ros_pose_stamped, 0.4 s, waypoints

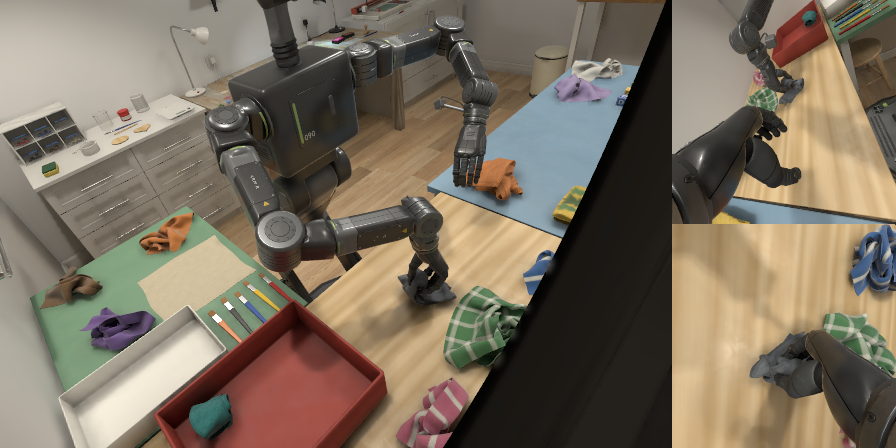R 418 -64 849, -30 -46 -84, 46 70 -55, 1, tips 16 38 123, 21 55 125, 4 55 125, -13 50 122, -27 52 109. L 347 245 968, 3 -7 -100, -37 92 -7, 62, tips 15 -8 124, 21 -85 125, 4 -85 125, -13 -86 122, -28 -88 110. Base. Camera 843 -561 1619, -63 44 -64, 68 72 -17
right_pose: {position: {x: 0.4180, y: -0.0642, z: 0.8493}, orientation: {x: -0.272, y: -0.919, z: 0.274, w: 0.080}}
right_gripper: {position: 0.0014}
right_thumb: {thumb_x: 0.0157, thumb_y: 0.0384, thumb_z: 0.1234}
right_index: {index_x: 0.0215, index_y: 0.0546, index_z: 0.1252}
right_middle: {middle_x: 0.0037, middle_y: 0.0548, middle_z: 0.1247}
right_ring: {ring_x: -0.0126, ring_y: 0.0500, ring_z: 0.1217}
right_little: {little_x: -0.0275, little_y: 0.0519, little_z: 0.1092}
left_pose: {position: {x: 0.3471, y: 0.2450, z: 0.9682}, orientation: {x: -0.191, y: 0.981, z: -0.035, w: 0.006}}
left_gripper: {position: 0.0617}
left_thumb: {thumb_x: 0.0151, thumb_y: -0.0082, thumb_z: 0.1242}
left_index: {index_x: 0.0210, index_y: -0.0849, index_z: 0.1253}
left_middle: {middle_x: 0.0039, middle_y: -0.0851, middle_z: 0.1254}
left_ring: {ring_x: -0.0127, ring_y: -0.0861, ring_z: 0.1219}
left_little: {little_x: -0.0280, little_y: -0.0877, little_z: 0.1097}
base: {forward: 0.0000, left: 0.0000, turn_left: 0.000}

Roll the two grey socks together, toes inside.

right_pose: {position: {x: 0.4221, y: -0.0570, z: 0.8473}, orientation: {x: -0.268, y: -0.875, z: 0.387, w: 0.115}}
right_gripper: {position: 0.0000}
right_thumb: {thumb_x: 0.0167, thumb_y: 0.0504, thumb_z: 0.1194}
right_index: {index_x: 0.0204, index_y: 0.0488, index_z: 0.1228}
right_middle: {middle_x: 0.0041, middle_y: 0.0522, middle_z: 0.1240}
right_ring: {ring_x: -0.0126, ring_y: 0.0497, ring_z: 0.1216}
right_little: {little_x: -0.0274, little_y: 0.0518, little_z: 0.1092}
left_pose: {position: {x: 0.3464, y: 0.2453, z: 0.9680}, orientation: {x: -0.186, y: 0.982, z: -0.035, w: 0.006}}
left_gripper: {position: 0.0621}
left_thumb: {thumb_x: 0.0152, thumb_y: -0.0080, thumb_z: 0.1242}
left_index: {index_x: 0.0210, index_y: -0.0851, index_z: 0.1253}
left_middle: {middle_x: 0.0039, middle_y: -0.0852, middle_z: 0.1254}
left_ring: {ring_x: -0.0127, ring_y: -0.0863, ring_z: 0.1219}
left_little: {little_x: -0.0279, little_y: -0.0877, little_z: 0.1097}
base: {forward: -0.0003, left: 0.0001, turn_left: 0.000}
